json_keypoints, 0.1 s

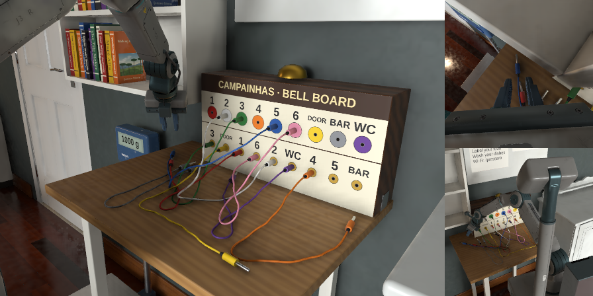R 669 361 116, 32 40 -86, 78 -63 -1, 24. Camera 160 -542 394, 58 75 -32, 79 -61 1
{"arm": {"points": [630.8, 313.5, 219.1, 651.7, 375.2, 116.0, 685.9, 347.4, 115.7]}}

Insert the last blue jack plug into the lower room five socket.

{"arm": {"points": [629.3, 320.6, 212.5, 649.9, 382.8, 109.6, 684.1, 355.1, 109.1]}}
